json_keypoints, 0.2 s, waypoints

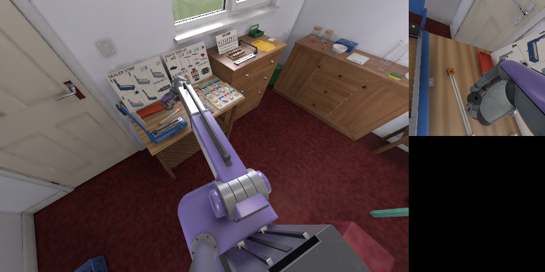R 773 69 112, -2 0 -100, 44 90 -1, 19, tips 16 31 122, 23 64 123, 6 66 123, -8 30 69, -17 31 62. Base. Camera 20 141 831, 49 -23 -84, -43 -90 0
{"arm": {"points": [774.7, 69.3, 232.1, 764.1, 51.1, 112.3, 781.4, 86.6, 111.9], "thumb": [16.0, 30.8, 121.8], "index": [23.2, 64.4, 122.8], "middle": [6.0, 66.1, 122.6], "ring": [-7.8, 29.6, 69.3], "little": [-17.0, 30.8, 61.7]}, "base": [0.0, 0.0, 0.000]}

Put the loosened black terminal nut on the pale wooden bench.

{"arm": {"points": [805.2, 84.6, 232.9, 796.2, 76.4, 112.9, 814.6, 92.6, 112.9], "thumb": [17.0, 41.8, 118.8], "index": [22.6, 59.3, 121.4], "middle": [6.0, 60.1, 120.6], "ring": [-7.8, 28.6, 65.3], "little": [-16.0, 30.8, 58.7]}, "base": [-0.1, -0.1, 0.000]}
